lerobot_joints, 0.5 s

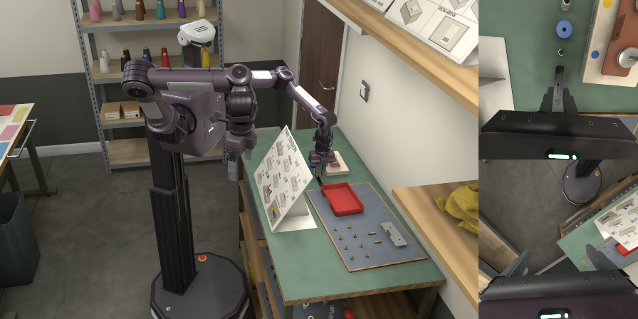R joints -1 146 17 104 -84 58 117, 396 -348 497, 0 0 -100, 0 100 0, 110. L joints 77 54 -103 79 -65 -3 55, 499 358 40, 0 0 -100, 86 51 0, 18. Torso joints 842. Base. Camera 830 -1355 1238, -33 77 -55, 92 39 -1
{"right_j1.pos": -0.8, "right_j2.pos": 146.4, "right_j3.pos": 16.8, "right_j4.pos": 103.7, "right_j5.pos": -84.0, "right_j6.pos": 57.6, "right_j7.pos": 116.6, "right_grip.pos": 100, "left_j1.pos": 76.7, "left_j2.pos": 54.2, "left_j3.pos": -102.7, "left_j4.pos": 78.7, "left_j5.pos": -65.4, "left_j6.pos": -3.5, "left_j7.pos": 55.4, "left_grip.pos": 16, "t1.pos": 842.4, "forward.pos": 0.0, "left.pos": 0.0, "turn_left.pos": 0.0}

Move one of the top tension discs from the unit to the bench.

{"right_j1.pos": -0.9, "right_j2.pos": 146.7, "right_j3.pos": 16.8, "right_j4.pos": 103.4, "right_j5.pos": -84.1, "right_j6.pos": 57.8, "right_j7.pos": 116.3, "right_grip.pos": 100, "left_j1.pos": 85.6, "left_j2.pos": 61.5, "left_j3.pos": -101.6, "left_j4.pos": 78.3, "left_j5.pos": -74.4, "left_j6.pos": 1.0, "left_j7.pos": 55.2, "left_grip.pos": 38, "t1.pos": 841.0, "forward.pos": 0.0, "left.pos": 0.0, "turn_left.pos": 0.0}
